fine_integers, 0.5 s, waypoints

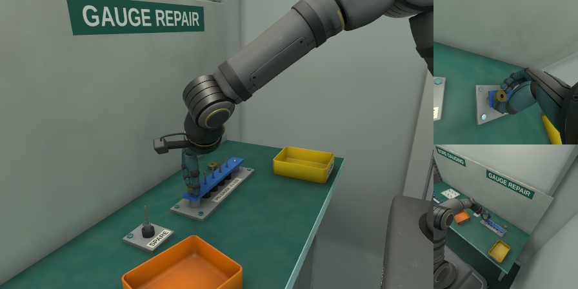R 525 108 855, 0 1 -100, 71 -70 -1, 30, tips 13 18 105, 20 61 105, 5 61 105. Base. Camera 199 552 1142, 49 -80 -35, -86 -51 -3
52516,10807,85535,-28860,-12064,-80,3017,1257,1801,10462,2012,6094,10492,529,6061,10511,0,0,0

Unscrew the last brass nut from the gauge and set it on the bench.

52440,10955,85444,-31024,5325,-18,2956,1244,1815,10462,2005,5988,10486,526,5975,10510,-5,16,2
